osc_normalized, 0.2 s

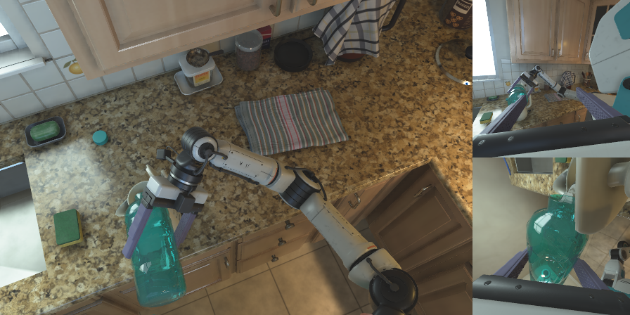R 551 -128 278, 11 82 -55, -59 -39 -71, 98. L 269 74 431, 29 -95 -10, -93 -30 19, 128. Camera 309 -12 1149, 16 -41 -90, -92 -39 1

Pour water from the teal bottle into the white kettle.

[0.001, 0.000, 0.013, 0.032, 0.026, 0.003, -0.43, 0.000, 0.000, 0.000, 0.000, 0.000, 0.000, -1.00]
